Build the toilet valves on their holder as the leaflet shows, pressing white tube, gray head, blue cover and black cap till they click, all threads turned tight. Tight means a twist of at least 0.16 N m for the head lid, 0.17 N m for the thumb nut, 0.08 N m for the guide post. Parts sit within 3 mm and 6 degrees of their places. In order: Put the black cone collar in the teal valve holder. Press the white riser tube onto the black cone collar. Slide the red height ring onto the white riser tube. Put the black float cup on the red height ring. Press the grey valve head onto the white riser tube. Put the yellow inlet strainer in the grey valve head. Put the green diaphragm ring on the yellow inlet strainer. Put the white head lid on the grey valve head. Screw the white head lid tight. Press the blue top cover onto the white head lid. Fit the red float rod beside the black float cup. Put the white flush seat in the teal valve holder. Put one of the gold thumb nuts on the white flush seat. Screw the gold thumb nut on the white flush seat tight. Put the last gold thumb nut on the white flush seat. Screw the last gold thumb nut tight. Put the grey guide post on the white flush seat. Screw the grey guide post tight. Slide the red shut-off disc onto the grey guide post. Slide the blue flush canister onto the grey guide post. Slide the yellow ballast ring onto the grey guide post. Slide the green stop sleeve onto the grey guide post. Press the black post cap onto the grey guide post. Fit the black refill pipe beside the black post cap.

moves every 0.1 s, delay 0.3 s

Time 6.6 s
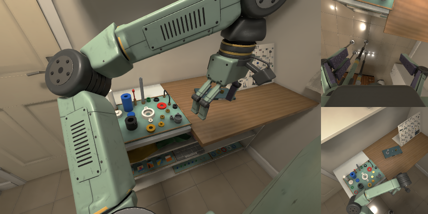C540 R537560319500600500585500552120e454534313

hold
R500497500
R500490500e500491500
R500482500e500482500
R500476500e500477500
R500477500e500478500
R500482500e499480500
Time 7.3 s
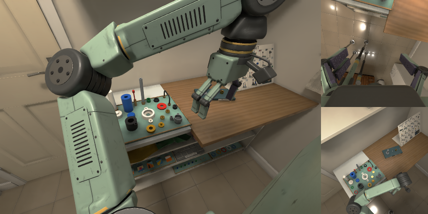C540 R536559319500600500585500552120e454534313

R500491500e499487500
Re499497501
R500500500
hold
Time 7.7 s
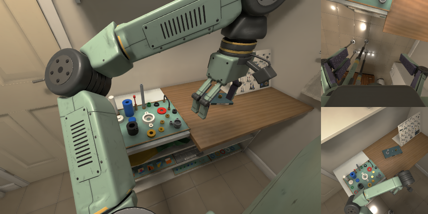C540 R536560319500600500585500552120e453534313

hold
R500500500
B501497498
B502492495
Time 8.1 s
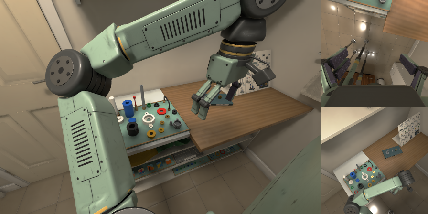C540 R537560319500600500585500552120e454534313

B504485491
B505478487
B507471483
B508465479
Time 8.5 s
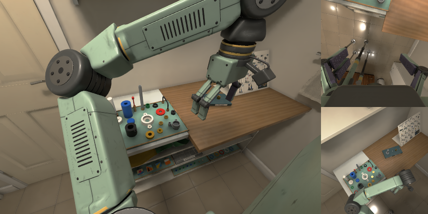C540 R537560319500600500585500552120e454534313

B509462477
B510460475
B510458474
B510458475
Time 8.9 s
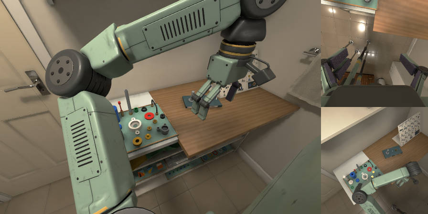C540 R537560319500600500585500552120e454534313

B509459476
B509462477
B508466479
B507471482
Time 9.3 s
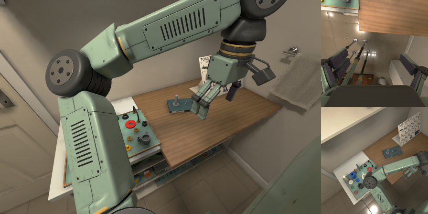C540 R537560319500600500585500552120e453534313

B506475485
B505482489
B503490493
hold
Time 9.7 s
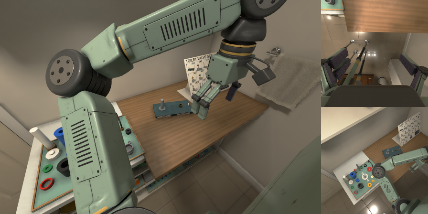C540 R536560319500600500585500552120e454534313

hold
hold
hold
hold
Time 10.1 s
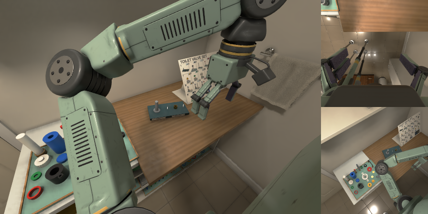C540 R537560319500600500585500552120e454534313

R492503503500499500460
R483508506500498500460
R470514511500496500460
R461517514501495500460
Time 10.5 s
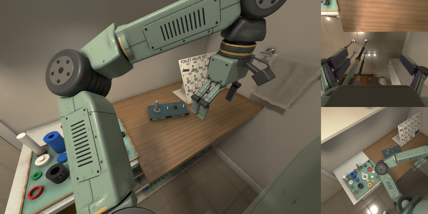C540 R536560320500600500585500552120e453535313

R454520516501493501460
R453521516501492501460
R453521517500492501464e463513476
R452521518501491501500e463506468
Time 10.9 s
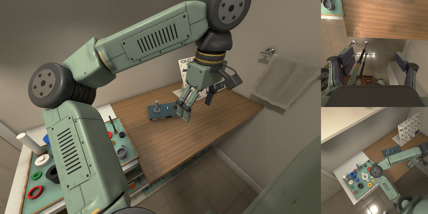C540 R520567325500600501581499559091e439542309

R453521517501490502500e468505468
R452521517501489502500e471501464
R452521517501489501500e474503466
R451521517501489501500
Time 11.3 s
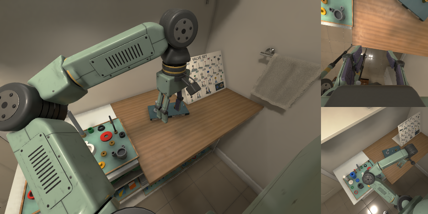C540 R501576332499600502573500569055e424547298

R451522517501489502500
R452521518501488502500e483512478
R454520517501488502500e487499473
R452521517501488502500e489497474
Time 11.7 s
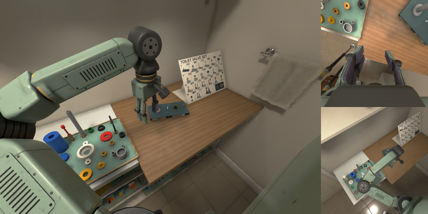C540 R480585339497600502561500579055e414551285

R452521517501489502500
R452522518502489502500
R453521518502489502500
R453520517501490502500
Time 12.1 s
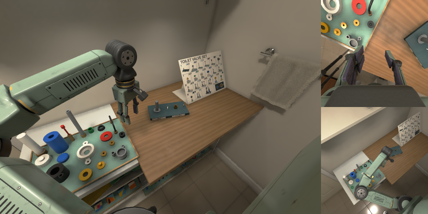C540 R460594346494600502547501588055e409553276

R452521517501490501500
R452522517501491501500
R454522517501492502500
R454524517500493502500
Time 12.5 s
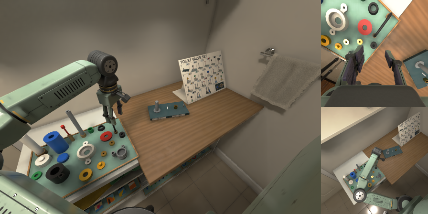C540 R440603354492600503533500595055e405558272

R458528516500494501500
R465530514501495501500
R478527509
R490522505501499501500
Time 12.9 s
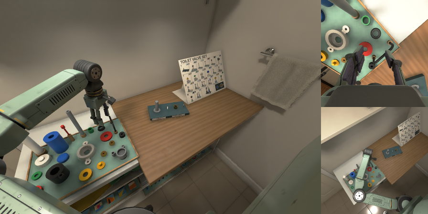C540 R421613360491600501523501597055e404564273

R497513502
hold
hold
hold
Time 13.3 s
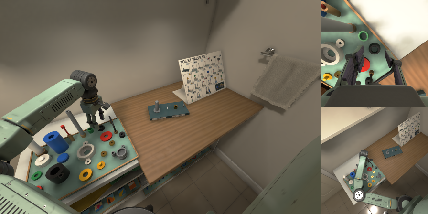C540 R415623363490599502520500598055e403568273

hold
R500508500
R501516500
R501520499
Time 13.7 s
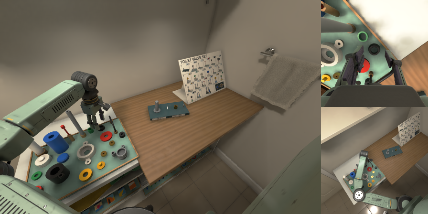C540 R415623363490599502520500598055e403568273

R500517500
R500509500
R500504500
hold
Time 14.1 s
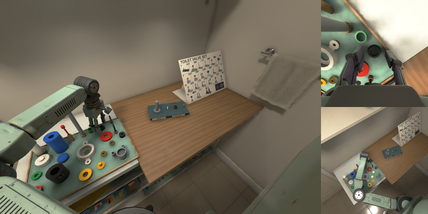C540 R415629363490599502520500598055e403571273

hold
hold
hold
R500500500500500500474
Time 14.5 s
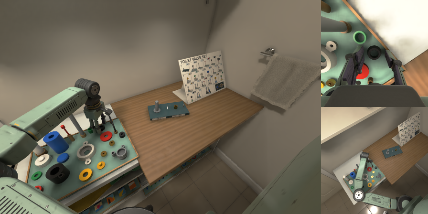C540 R415630363490599502520500598055e403572273

hold
hold
hold
hold
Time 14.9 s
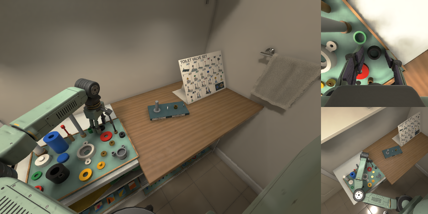C540 R415630363490599502520500598051e403572273

hold
hold
R500500500500500500493
R500495500500500500504
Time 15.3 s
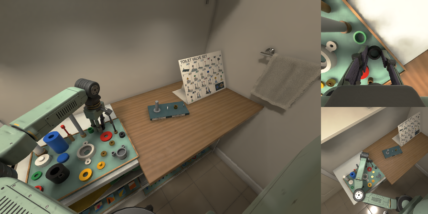C540 R415630363490599502520500598035e403572273

R500486500
R503474501
R507464503
R514462506
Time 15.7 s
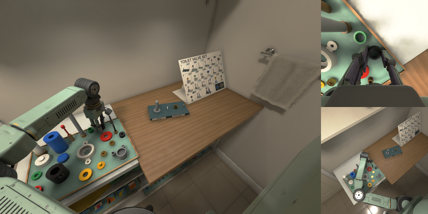C540 R415628363490599502520500598034e403571273

R520468509
R527476512
R532482515
R539488517
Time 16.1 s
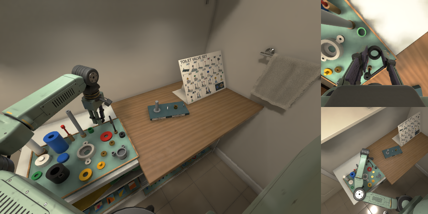C540 R420614365490599502520500598034e405563276

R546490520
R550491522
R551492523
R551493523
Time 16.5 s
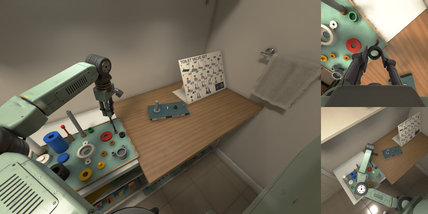C540 R436608372490599502520500598034e411559287

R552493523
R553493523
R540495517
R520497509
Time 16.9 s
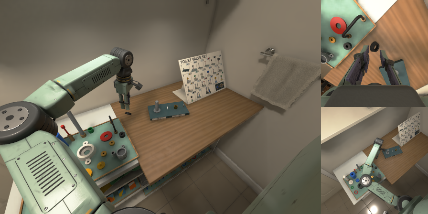C540 R457604381489599502520500598029e422557301

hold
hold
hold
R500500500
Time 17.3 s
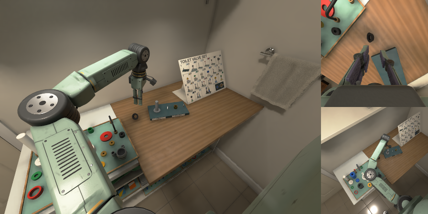C540 R468603386489599502520500598029e429556308

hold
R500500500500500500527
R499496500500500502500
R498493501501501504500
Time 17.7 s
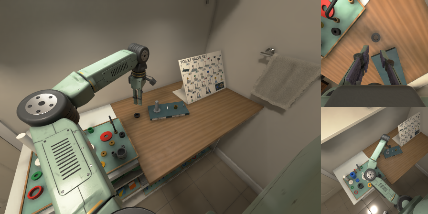C540 R468603386490599502520500598029e429556308

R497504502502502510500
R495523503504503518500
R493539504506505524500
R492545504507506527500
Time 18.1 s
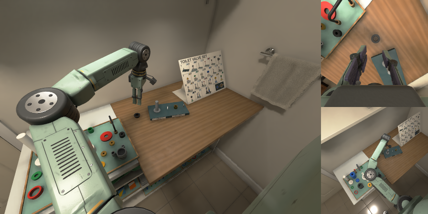C540 R467602386483598504521500598049e430554308

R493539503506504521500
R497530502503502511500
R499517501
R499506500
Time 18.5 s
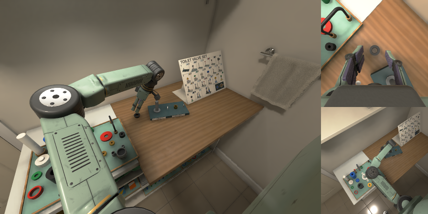C540 R464619388452586514528500596056e434555312

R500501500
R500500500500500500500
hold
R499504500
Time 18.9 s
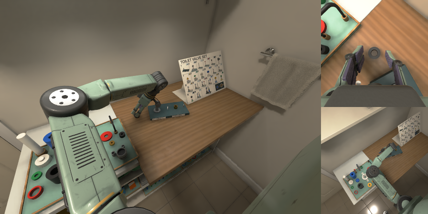C540 R464623388449585515528500596056e435556313

R497508500
R495513501500498500500
R494514501500496500500
R495514501
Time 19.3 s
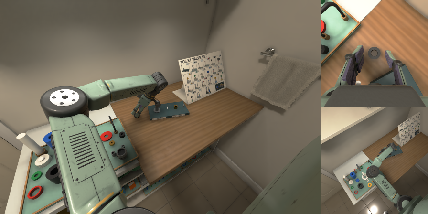C540 R463625388449585515528500596056e435557313

R497511501501498500500
R498507501501498500500
R499503500
hold
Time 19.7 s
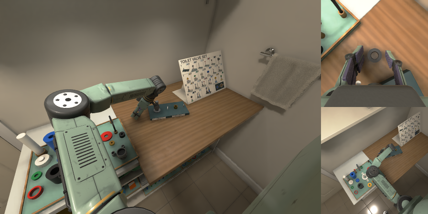C540 R461630389449585513524500597056e435560314

hold
R500499500500500500481
hold
R500500500
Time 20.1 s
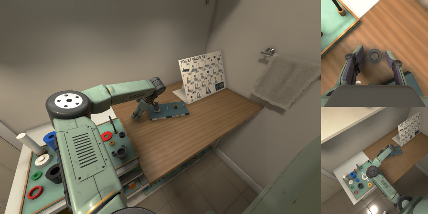C540 R461631389448585512523500597056e435560314

hold
hold
hold
hold
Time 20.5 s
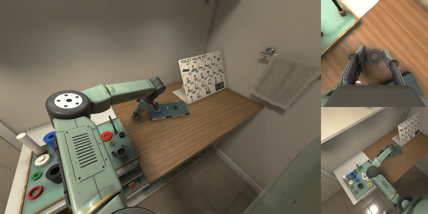C540 R461631389448585512523500597039e435560314

R499499501499500496500
R498497501497501490500
R496496501496501485500
R495496501496500482500
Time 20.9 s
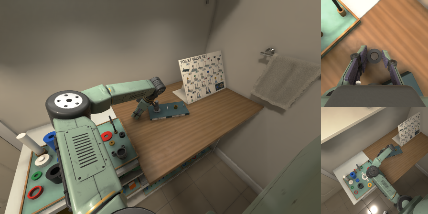C540 R461631389450586512523500597039e434561314

R494497501496500481500
R495497501496500481500
R495498501495500482500
R495499502495500482500
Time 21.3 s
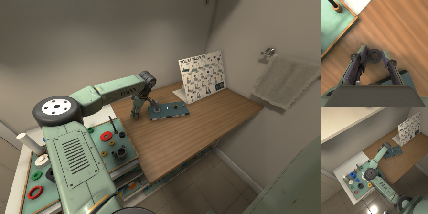C540 R459629389472596507523500597039e427564309

R495499502496500482500
R494499501496500482500
R495500501496500481500
R495502501495500481500
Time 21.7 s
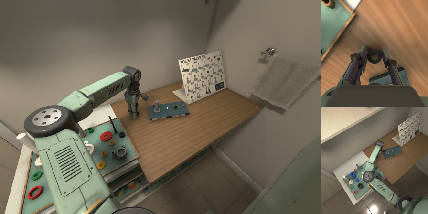C540 R457629390498600500523500597039e423569306

R494503501495500481500
R495502501496500482500
R495503501496500482500
R495503501496500482500
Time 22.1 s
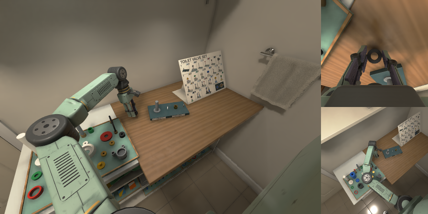C540 R455629390525597494524500597039e422577306

R496504501496500483500
R497503501496500486500
R498502501497500491500
R499501500
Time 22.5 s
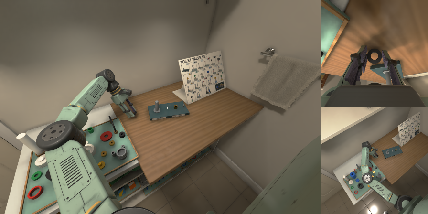C540 R453630391549586488523500597039e423584307

hold
hold
R500501501
R500502501501500501500
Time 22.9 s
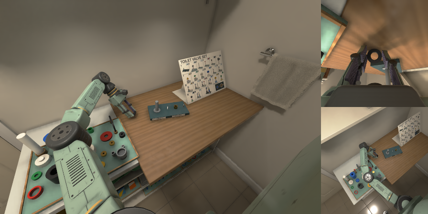C540 R452631391556582486524500597039e425586309

R499503501501500503500
R498503500502500506500
R499502500502500510500
R500502500503500513500
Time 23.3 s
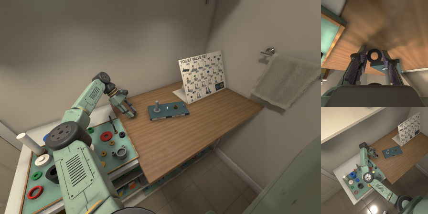C540 R452631391554583487524500597039e424586309

R501501499504500516500
R501501499505500518500
R502500499504500519500
R502500499504500519500
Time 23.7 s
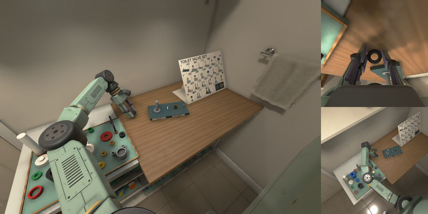C540 R452631391539591491523499597039e422582307

R502500499504500519500
R502500499504500519500
R502500499504500519500
R502500499504500519500
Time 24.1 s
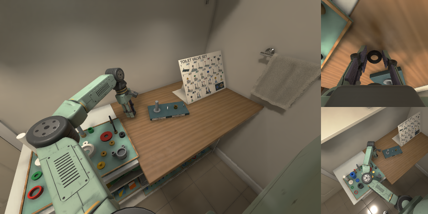C540 R453630391514599497523499597039e421575305

R502501500504500519500
R503501500505500519500
R503501500505500518500
R503501499504500518500
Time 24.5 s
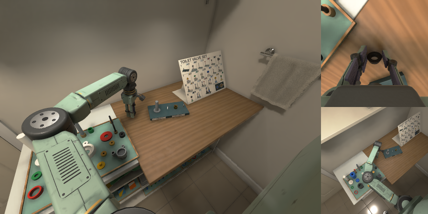C540 R453630391486599504523500597039e424567307

R503502499504500519500
R503502499504500519500
R503502500504500517500
R502502500503499514500
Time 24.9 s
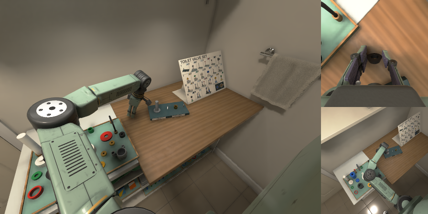C540 R454630390460591510523499597039e429561310

hold
R500502500500500502500
hold
hold
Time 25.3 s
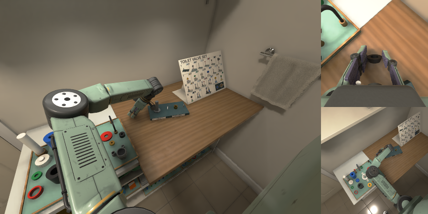C540 R455630390442581514523499597039e435559314

R499501501498500494500
R497501501497500489500
R495500501496500485500
R495499501496500483500
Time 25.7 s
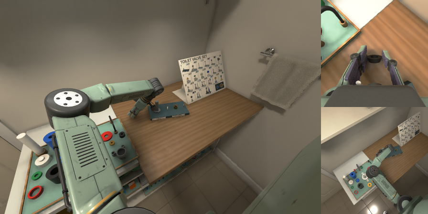C540 R455630390444582513523500597039e434559313

R494499501496500482500
R494499501496500482500
R495500502496500482500
R495500502496500483500
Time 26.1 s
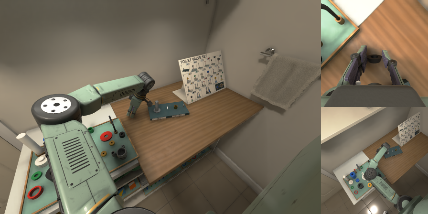C540 R453629391465593508523500597038e428562309

R495501501496500483500
R495502501496500482500
R495503501496500482500
R495503501496500483500
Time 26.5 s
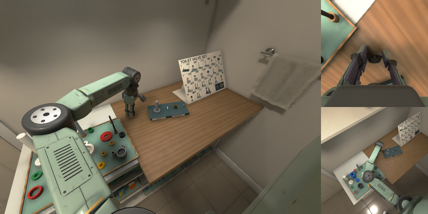C540 R451629391489599503523500597038e423567306

R496503501497500485500
R497504501498500489500
R497504501500500499500
R497505500501500508500
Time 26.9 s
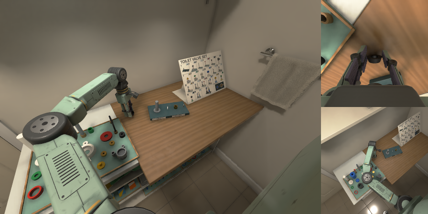C540 R449631392514599497523500597039e421574305

R498505500503500514500
R498505501503500514500
R497504501502500509500
R497503501501500504500
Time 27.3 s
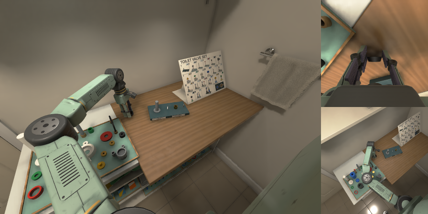C540 R448632392508600498523500597039e421573305

R497502500
hold
hold
hold
